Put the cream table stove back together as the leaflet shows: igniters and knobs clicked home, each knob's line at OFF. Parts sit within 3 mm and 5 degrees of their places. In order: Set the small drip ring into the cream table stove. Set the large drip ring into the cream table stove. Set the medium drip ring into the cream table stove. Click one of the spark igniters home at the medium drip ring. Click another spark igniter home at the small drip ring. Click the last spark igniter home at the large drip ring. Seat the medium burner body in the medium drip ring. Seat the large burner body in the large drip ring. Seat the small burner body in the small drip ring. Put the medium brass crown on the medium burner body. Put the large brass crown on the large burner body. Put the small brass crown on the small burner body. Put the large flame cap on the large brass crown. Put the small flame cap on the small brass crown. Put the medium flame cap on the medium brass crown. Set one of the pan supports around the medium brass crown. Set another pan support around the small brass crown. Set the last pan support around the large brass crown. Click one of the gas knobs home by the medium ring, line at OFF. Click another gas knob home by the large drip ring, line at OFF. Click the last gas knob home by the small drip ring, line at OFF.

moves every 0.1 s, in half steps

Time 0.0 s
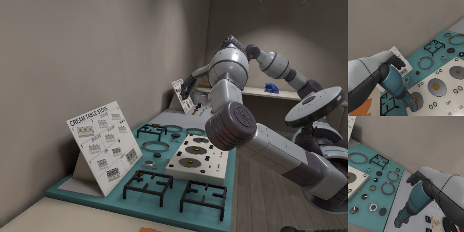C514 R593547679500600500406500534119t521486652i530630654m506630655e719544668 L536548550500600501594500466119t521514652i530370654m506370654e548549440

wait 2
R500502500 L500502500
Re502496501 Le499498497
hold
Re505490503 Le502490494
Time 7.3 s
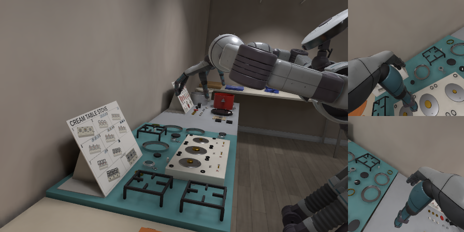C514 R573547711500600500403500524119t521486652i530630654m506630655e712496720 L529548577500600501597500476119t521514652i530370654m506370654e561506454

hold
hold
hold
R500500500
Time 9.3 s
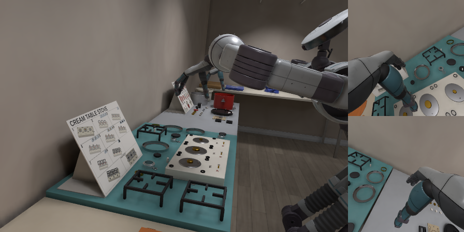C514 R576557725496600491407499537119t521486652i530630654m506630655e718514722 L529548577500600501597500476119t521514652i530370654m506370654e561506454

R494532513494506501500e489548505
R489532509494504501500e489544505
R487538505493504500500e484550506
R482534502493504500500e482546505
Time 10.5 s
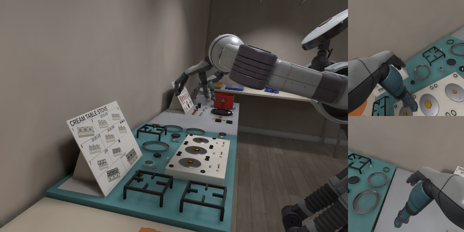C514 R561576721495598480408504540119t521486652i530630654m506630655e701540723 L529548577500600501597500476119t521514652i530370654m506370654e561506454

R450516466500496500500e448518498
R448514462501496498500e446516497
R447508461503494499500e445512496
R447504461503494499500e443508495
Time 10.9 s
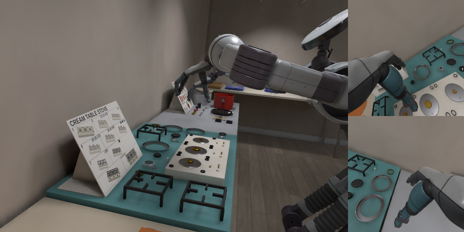C514 R550579714497598480407505537119t521486652i530630654m506630655e690543723 L529548577500600501597500476119t521514652i530370654m506370654e561505454

R448502459503494499500e447500495
R448498459504494501500e446498494
R449494461506494502500e444496493
R451492462506494499500e447492493
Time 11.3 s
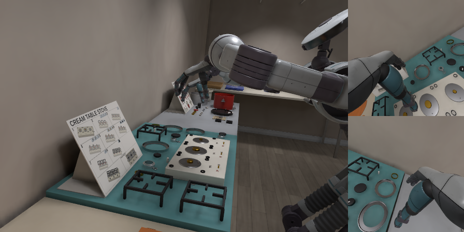C514 R540579706498598482406504533119t521486652i530630654m506630655e678543722 L529548577500600501597500476119t521514652i530370654m506370654e561506454

R454488461506494499500e445488492
R454484464507494500500e448484491
R459486465509496501500e451484491
R461484468509496501500e455482491
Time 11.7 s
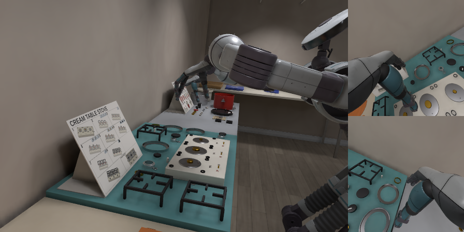C514 R531577699499599487404503529119t521486652i530630654m506630655e668540720 L529548577500600501597500476119t521514652i530370654m506370654e561505454

R464484471507496500500e458480491
R466482472507496500500e458476491
R469482474509496501500e461480490
R473484476509496501500e465482491
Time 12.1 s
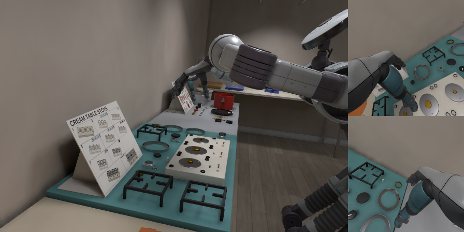C514 R524573693500600492404502527119t521486652i530630654m506630655e659536718 L529548577500600501597500476119t521514652i530370654m506370654e561506454

R476482481507496500500e470480491
R478482483507498500500e476476493
R481486485507498500500e480480494
R485488487e480484494
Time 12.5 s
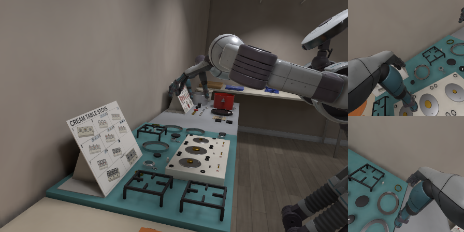C514 R519570690500600497403501525119t521486652i530630654m506630655e654532717 L529548577500600501597500476119t521514652i530370654m506370654e561505454

R488488489504498501500e486488495
R490490490504498501500e486490495
R492492494e492492497
R495496497
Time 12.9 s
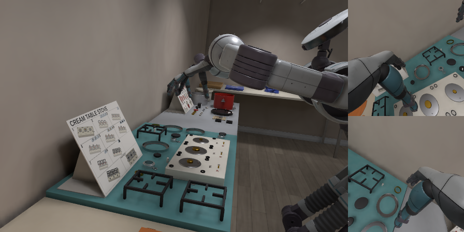C514 R517568688500600500403500524119t521486652i530630654m506630655e651530716 L529548577500600501597500476119t521514652i530370654m506370654e561506454

hold
hold
hold
Lm500501500
Li498500500m500515501
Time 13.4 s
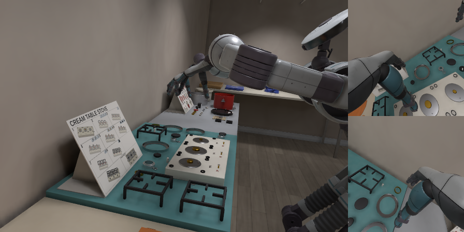C514 R516568688500600500403500524119t521486652i530630654m506630655e651530716 L529548577500600501597500476119t521514652i530370654m506371654e561506454

Li495500500m500553484
Li493500499m502570455
Li494500499m503555446
Lm502524459
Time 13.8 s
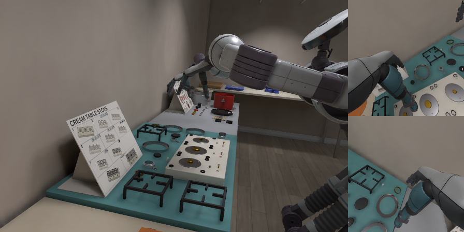C514 R516568688500600500403500524119t521486652i530630654m506630655e651530716 L529548577500600501597500476086t521514652i523371653m508443608e561506454

Lm501506482
Lm500502492
Lm500500494
Lm500500496
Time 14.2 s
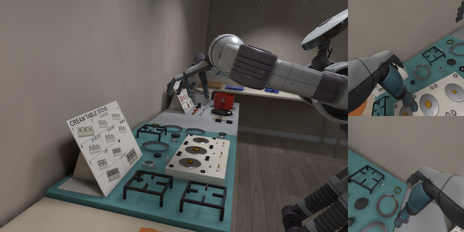C514 R516568688500600500403500524119t521486652i530630654m506630655e651530716 L529548577500600501597500476085t522514652i522371653m508445594e561506454

hold
Ri498500500m500484500
Ri495500500m500452488
Ri493500499m502431459
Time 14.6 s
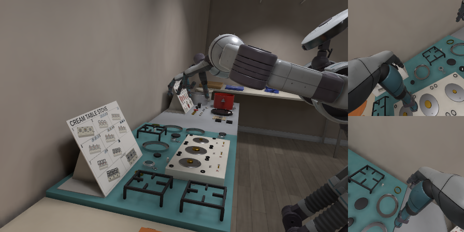C514 R516568688500600500403500524106t521486652i527629653m506597649e651530716 L529548577500600501597500476085t522514652i522371653m508446593e561506454

Ri494500499m503443442
Rm503472452
hold
Rm500499493
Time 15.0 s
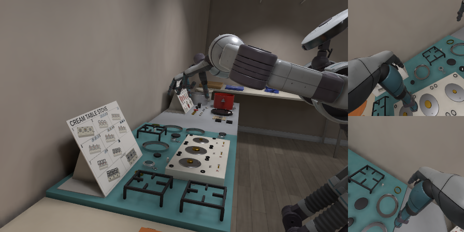C514 R516568688500600500403500524085t521486652i522629653m509555594e651530716 L529548577500600501597500476085t522514652i522371653m508446593e561506454

hold
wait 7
R501500498500498500500t500501500i499493502 L496500502t500499500i499507502
R502500497500496500500t500504501i499488502 L491500503t500496501i500512502
R505500496500492500500t500507502i500486502 L481500506t500493502i500514502
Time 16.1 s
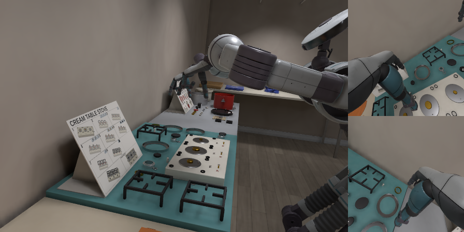C514 R517568688500600500402500522078t522488652i521620655m508554593e651530716 L528548577500600501597500476078t522512652i522380655m508446593e561506454

R506502495500490500500t500510501i500488500 L474502509t500490501i500512500
R510504492501488498500t500511501i500489500 L468504515t500489501i500511500
R511506491501486498500t500511500i500489499 L464508514t500489500i500511499
R511510491500484500500t499509500i500489494 L461514514t500490499i500511493
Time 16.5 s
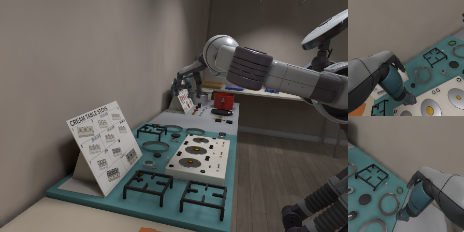C514 R519569686500600501401500513058t522502654i521605654m508554593e653530717 L521549580500600501597500476057t522498654i522395654m508446593e560507457

R510516490500484500500t500510500i502490488 L462520513500500500500t499490500i501510488e493508514
R510520490500484500500t500509499i503491484 L463526516t499491499i502509484e493508514
R511524491498484499500t501509495i503491486 L463532516t500491494i503509487
R510530492498486499500t501509489i502491492 L463542516t502489486i502509492
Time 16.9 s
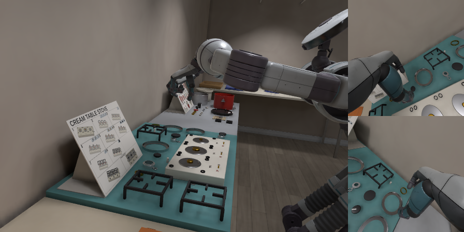C514 R521573684500600501400500502039t522514651i525592636m508554593e655532717 L514555583501600501597499476038t522486651i524408636m508446593e558509461

R510536492500486500500t502509484i501490497 L461548514t503489482i502510497
R511540491500484500500t502510484i501490500 L461554514t502491485i501510499
R511542491500484500500t501510489i501489500 L462558513t500491492i501510500e491528516
R511546491498484499500t500510495i500495500e511510502 L464560514t500491497i500505500e490524518
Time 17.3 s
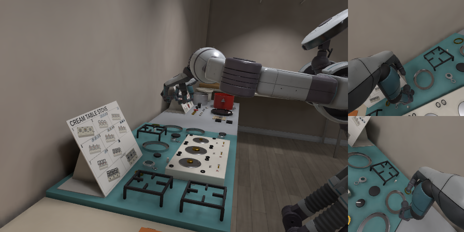C514 R523581682500600501400500491020t524526634i526579635m508554593e657535718 L506566586501600500597499476020t524473634i526420635m508446593e556515465

R512548489498486499500t500509499i501495500 L464562514500500500500t500492499i500504500e492524519
R511546491500486500500 L463562516t500494500i500503500
R511548491500484500500t500507500 L463564516t500493500
R510548492500484500500t500508500 L464566514t500494500i500500501
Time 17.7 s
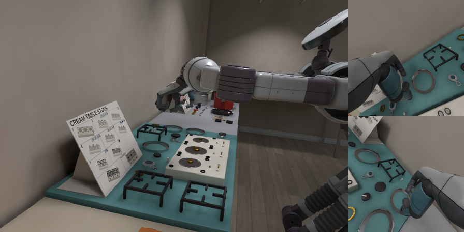C514 R525591680501600501402501481010t524535634i527576635m508554593e659537718 L499579590502600500597498476009t524464633i526423635m508446593e554520470

R510546492500486500500t500499499i500497499m500500499 L461564514t501498498i501505498m500500498
R511546491498486499500t501504497i501492496m500500497 L462564513t500502500i500501500m501500500e493530524
R511548491498484499500t500499500i499500500m500500499 L464564514t500499500m500500501e494526523
R511548491500484500500t500502501i500502501m500500501 L463562516t500497501m500500501
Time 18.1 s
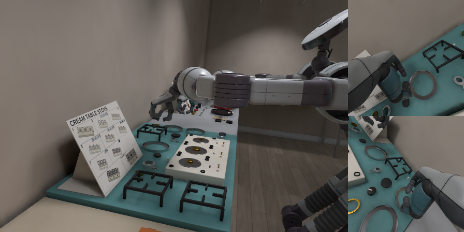C514 R527600678501600501405501470005t524538632i527572634m508554591e660541718 L491592593502600500597498476007t524463633i527425635m509446593e553527475

R511548491500484500500t500502501 L463562516
R511546491500486500500t500505498i500496498m500500499 L463564516t501496498i501504498m500500499
R511548491498486499500t500503500i500501500m500500501e501510498 L462564513t501491496i502510496m500501496
R511546491498484499500 L462562513500500500500t500499500i500499500m500499500
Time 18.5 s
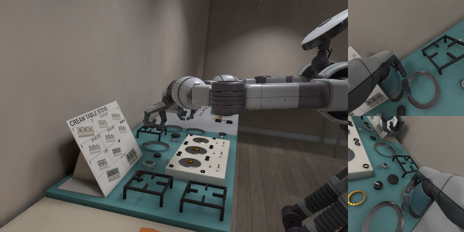C514 R530610676501600501408501460002t524542632i527573634m508554592e661544718 L484605596502600500597498476000t525456631i528431633m509446591e552534481

R511542491500484500500m500500501 L463556516i499496502m500500501e497522532
R511540491500484500500 L463554516
R511536491500484500500 L463546516
R511530491498486499500 L464540514
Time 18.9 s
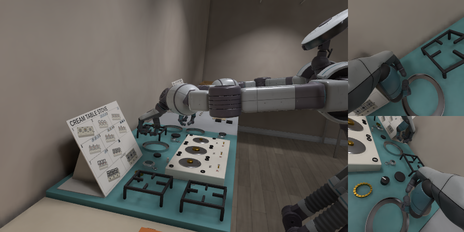C514 R532618675501600502413501450003t524541633i527575635m508554593e661547717 L476615599503600500597497476003t525459633i527425635m509446593e551539488

R511526491498486499500 L464534514
R508520491500486500500 L468526512
R508516491500488500500 L476520510
R507512493501490498500 L484514506
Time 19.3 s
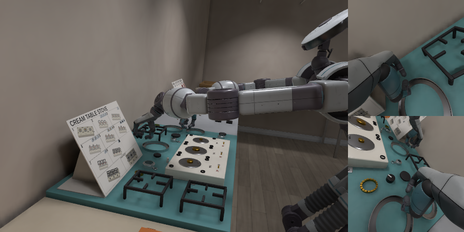C514 R534622673501600501418502443003t524541633i527575635m508554593e660549717 L470621601502600500597498476003t525459633i527425635m509446593e551543495

R505506496 L492508504
R501502498 L497504501
hold
L500500500
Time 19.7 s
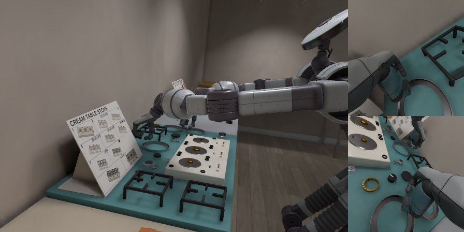C514 R534622672502600502419502442003t524541633i527575635m508554593e660549717 L470622602502600500597498476003t525459633i527425635m509446593e551544496

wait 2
R503506499497498501500
R504516501
R503530502
R502536501t500502500i500499501
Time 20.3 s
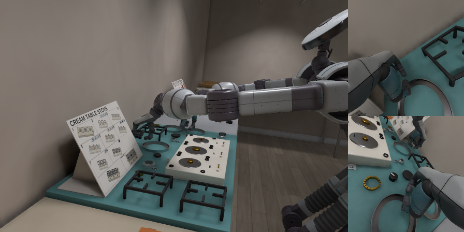C514 R535625673501600501419501441003t524541633i527575635m508554593e661551716 L470622602502600500597498476003t525459633i527425635m509446593e551544496

R501532498t500505500i500496501
R500520500t500505500i500495500e498500499
Rt500504500i501494500
Rt500503500i501494500
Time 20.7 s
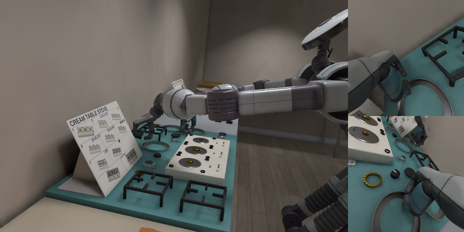C514 R535629673501600501419501441000t525546633i527571636m508554593e660551716 L469621602502600500597498476003t525459633i527425635m509446593e551544496

R502502501t500503500i501495500
Rt500503500i500496500
Rt500500499i500498498
Rt501504497i501494496m500500497
Rt501508495i502491494m500499496
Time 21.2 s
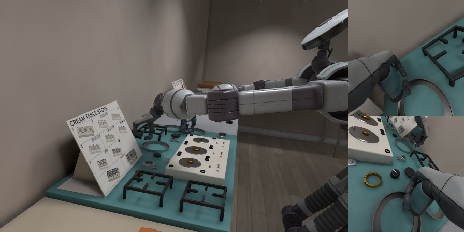C514 R535630673501600501419501441000t524548633i528567635m509554592e660551716 L470622602502600500597498476003t525459633i527425635m509446593e551544496

hold
Rt501509496i502491495m500500496
R501498498m500500496
R499486497m500500496
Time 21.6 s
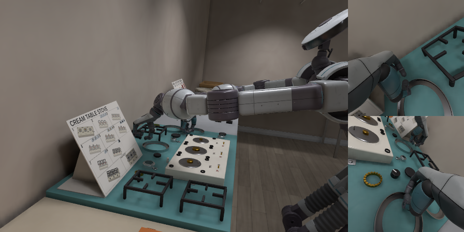C514 R535630673501600501419501441000t525549632i529566635m509554587e660551716 L470622602502600500597498476003t525459633i527425635m509446593e551544496

R499470494500502500500m500500496
R499442477500504500500
R501422452500508500500m500500496
R500416418500512500500
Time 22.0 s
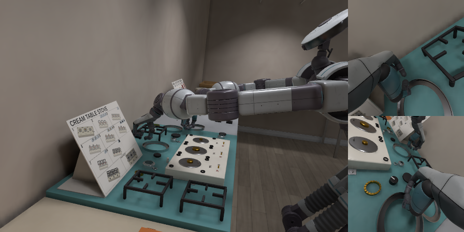C514 R535620668501600500418501443000t524549632i529566635m509554583e661548717 L469622602502600500597498476003t525459633i527425635m509446593e551544496

R500430393501516498500m500501497e473476496
R498458375501518498500e459488489
R498480372500518500500e452500482
R500496369500518500500m500501498e445514474
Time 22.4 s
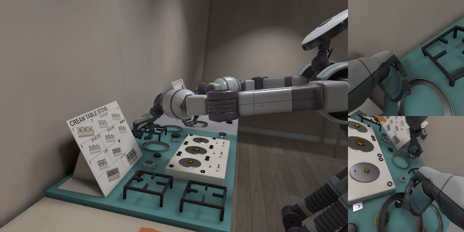C514 R535610645502600501411502454000t524549632i529566635m509555580e654546715 L470622602502600500597498476003t525459633i527425635m509446593e551544496

R499498371500518500500e437518469
R500502369500520500500e431524463
R499502374500520500500e427526458
R501508389500516500500e436526459
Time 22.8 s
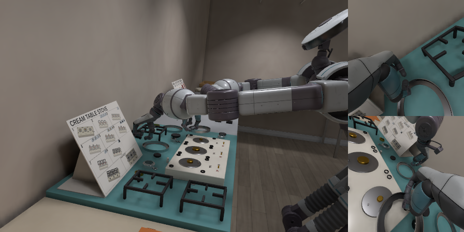C514 R534610619502600500406501466000t524549632i529566635m509556578e640550708 L469621602502600500597498476003t525459633i527425635m509446593e551544496

R502518412500512500500
R500522447502508501500
R500524471
R500514490500502500500
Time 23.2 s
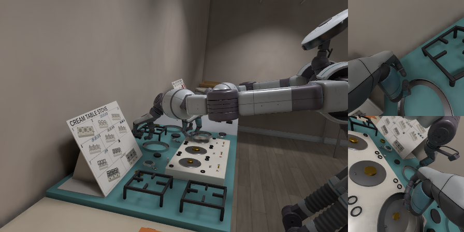C514 R534614606501600501404502472000t524549632i529566635m509556578e632555702 L469622602502600500597498476003t525459633i527425635m509446593e551544496

hold
hold
hold
hold
R501502498 L500502500
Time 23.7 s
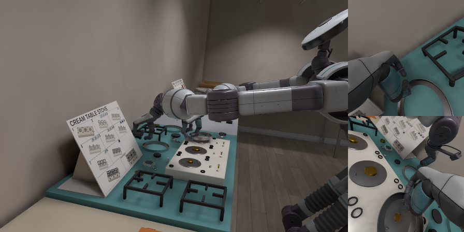C514 R534614606502600500404502473000t524549632i529566635m509556578e632556702 L469622602502600500597498476003t525459633i527425635m509446593e551544496

R503502495501500503500 L502504501
R505502493502500504500 L503506502
R503502492504500505500 L504506505501500498500
R503502492 L504506505
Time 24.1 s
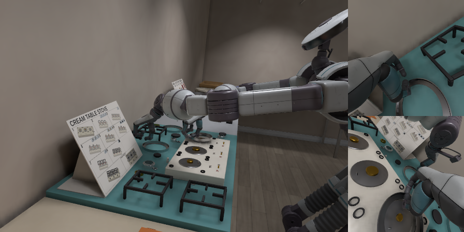C514 R535615604499600502404499473000t524549632i529566635m509556578e632557701 L470623602503600501597498476003t525459633i527425635m509446593e551544496

R503504492502500504500 L502510501
R503504495502500504500 L500512500e500496500
R502508497 L500512500e501498503
R500508500 L502510501
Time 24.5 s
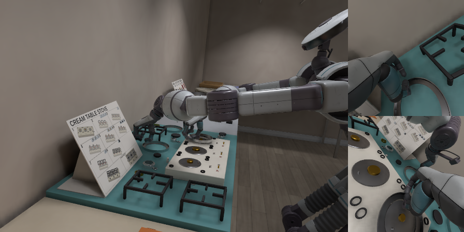C514 R535616603497600503404498473000t524549632i529566635m509556578e632558701 L470625603503600501597498476003t525459633i527425635m509446593e551545497

R498510499 L502512501
R500512500 L501514498
R500512500 L500514500
R500510500t503508496 L500512500
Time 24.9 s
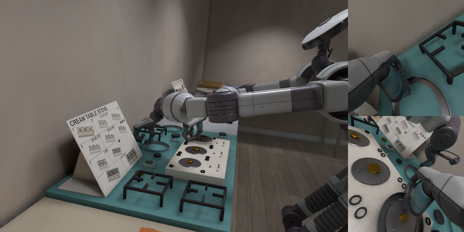C514 R535618603497600503404498473000t524549632i529566635m509556578e632559701 L470627603503600501597498476003t525459633i527425635m509446593e552546497

L500512500
L500512500t499496500i500504500
L500514500t500494500i501505500
L500510500i501505500
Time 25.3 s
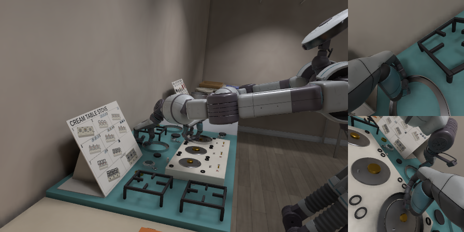C514 R535618603497600503404498473000t525549632i529566635m509556578e632559701 L471630603503600501597497476000t524455633i527428636m509446593e552548498

Li501505500
Lt500497500i501505500
Li500505500
Lt500501500i499500500
Rt502506497i500493496 Lt500498498i500503497m500500499
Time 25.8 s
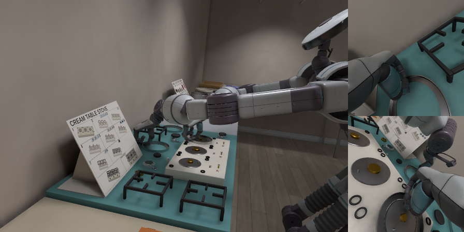C514 R535618603497600503404498473000t525549632i529566635m509556578e632559701 L471630602503600501597498476000t524453633i527433636m509446593e552548498

R500504500t501502499i500498499 Lt501494496i502507495m500500496
R500502500t500499500i501500500 Lt501490495i502510494
Ri500501500 Lt501491496i502508496m500500496
Rt500499500i500501500 Li501508496m500500496
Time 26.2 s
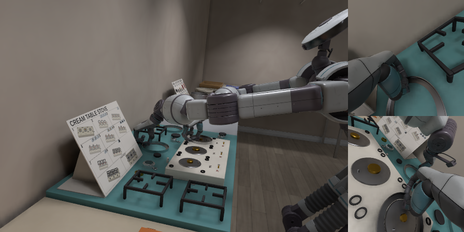C514 R535618603497600503404498473000t525548632i529567635m509556578e632559701 L471630602503600501597498476000t524452632i528434635m509446589e552548498

Rt500499500i500501500 Lm500500496
R500500500t500497500i500503500 Li501509495m500500496
R500496500t500493501i499508500m500499504 Lt501493497i501508496m500500496
R500490500t500491501m500499507 L500498500t501496498i501505498m500500496
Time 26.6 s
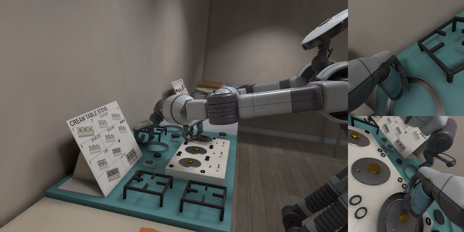C514 R535618603497600503404498473000t525545632i529571635m509555579e632559701 L470630602503600501597498476000t524452632i528434635m509446584e552548498

R499480502t500494501m500501509 L500486500t501497499i501504499m500500496
R498472506t500499501i499501500m500500508 L500470500i501504498m500500497
R490468522t500502500i499500500m500500507 L500442500m500499497e494466491
R478474543t500502500m500499505e509472516 L500422500e493456488
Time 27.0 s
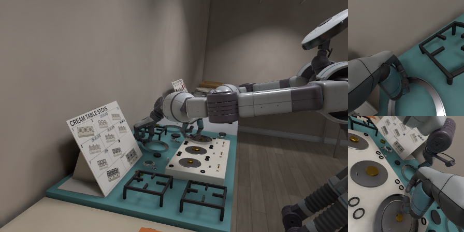C514 R534614605497600503404498473005t524540633i527575635m509555589e633557702 L470625602502600501597498476000t524453633i528434636m509445579e552545496

R460484577499500497500e517470521 L500416500t501494497i501505497m500499499e493456488
R447494602m500500502e525474524 L504430498t501493496i501506496e496466488
R439498618e526478523 L513458495t501493497i501506497e500478483
R435500623498500499500e522480517 L523482487t501493497i501507497e501488474
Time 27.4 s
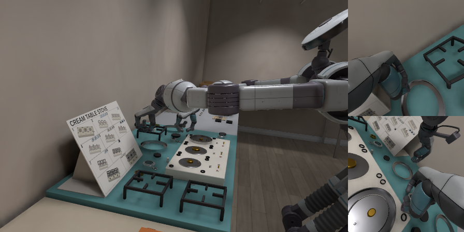C514 R525611623498600503404499472004t525541633i527575635m509554593e636551706 L471610602502600501597498476000t525451632i528435634m509444578e551538493

R434500625498500499500e515484513 L540498477t501492496i501508496e504494459
R434498625498500499500e507488507 L553500468t501491496i501508496e506496448
R437498624498500499500e501490503 L563500465i502508495e508496442
R437502624498500499500e492494497 L565500465e511496442
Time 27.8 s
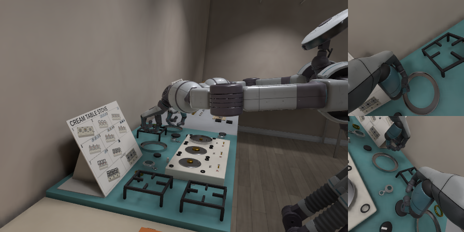C514 R512611649500600501404500472004t525541633i527575635m509554593e638548707 L481610596502600501597498476000t524451633i528436634m509444578e552537483

R437514624e484502491 L566502463t501494498i501505498m500499497e511498442
R435528623500502500500e475510483 L568502464t500500499i499500500e511498445
R439548614500502500500e468520476 L566502463m500500501e512498447
R447556599500500500500e464524471 L565500465t500500499m500501505e514496451
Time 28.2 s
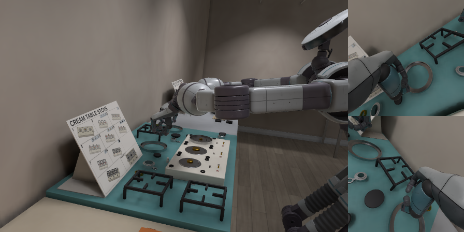C514 R499616673501600500404501472003t524541633i527575635m509554593e633550704 L495609589502600501597499476000t524452633i528435635m509444576e554536471

R462550573500500500500 L566502463i501500500m500501507e515496450
R476532546 L568502464m500501505
R488514521 L568500464m500501504
L568500464
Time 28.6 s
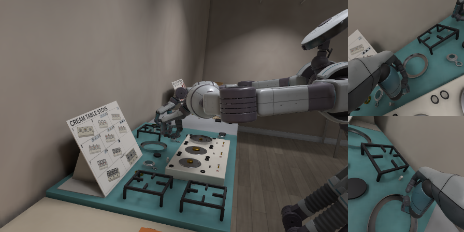C514 R494624685502600499404501472003t524541633i527575635m509554593e629553700 L508610581502600501597499476000t524452633i529435635m509445583e557536461

L565500465e517496458
R501502498 L560504466i499501500
L547510474
L534520482i500502499
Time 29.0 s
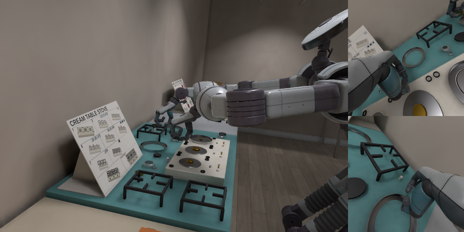C514 R494624685501600500404501472003t524541633i527575635m509554593e629554700 L520610575502600501597499476000t524452633i528435635m509446585e561537453

L518524491t500498500
L508524496498500499500
L501514498
L500506500m500500501
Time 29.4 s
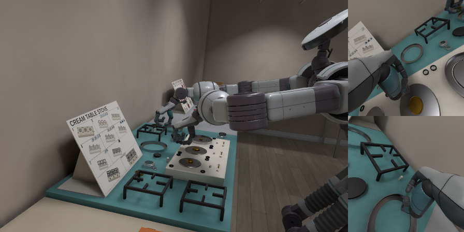C514 R494624685501600500404501472003t524541633i527575635m509554593e629554700 L522614573502600501597498476000t524452633i528435635m509446585e561539452

hold
hold
hold
R499500502500504500500 L488500507500502500500t500499499i500500499
R498500506501510498500 L473498518500506500500t500503500i499496500m500500503e491492516
